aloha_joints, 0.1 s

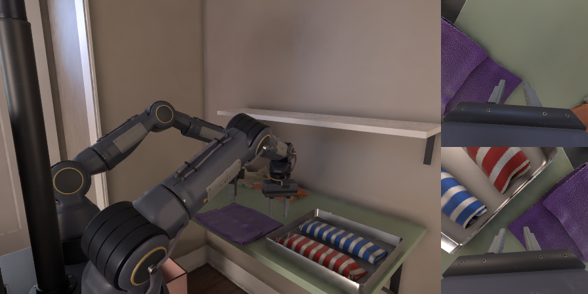R joints -13 69 1 46 -22 71 -32, 648 -72 47, 0 0 -100, -80 59 0, 39. L joints -7 63 -3 51 -18 68 -41, 647 157 46, 0 0 -100, 80 60 0, 40. Torso joints 460. Base. Camera -93 -622 489, 64 74 -22, 76 -65 -1
[-0.120, 1.107, -0.058, 0.893, -0.322, 1.192, -0.713, 0.36, -0.220, 1.199, 0.020, 0.796, -0.382, 1.246, -0.566, 0.35, 0.460, 0.000, 0.000, 0.000]

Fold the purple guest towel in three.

[-0.121, 1.132, -0.076, 0.859, -0.303, 1.197, -0.623, 0.36, -0.220, 1.226, 0.001, 0.759, -0.362, 1.253, -0.470, 0.35, 0.460, 0.000, 0.000, 0.000]
